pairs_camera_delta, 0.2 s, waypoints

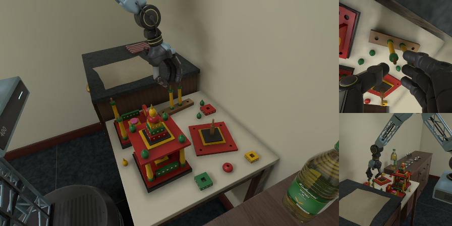R -1 -148 845, 29 74 61, 64 -62 44, 24, tips 0 -25 175, 30 23 178, 0 23 178, -30 23 179. Base. Camera 1364, -7 -77 -63

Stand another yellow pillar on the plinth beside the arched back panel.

position x=+1 y=+15 z=+13 rotation rx=+0.5 ry=+0.0 rz=+0.0 grip=-2 thumb thumb_x=+0 thumb_y=+1 thumb_z=+1 index index_x=+0 index_y=-2 index_z=+0 middle middle_x=+0 middle_y=-2 middle_z=+0 ring ring_x=+0 ring_y=-3 ring_z=+0 | base forward=+0 left=+0 turn_left=+0.0
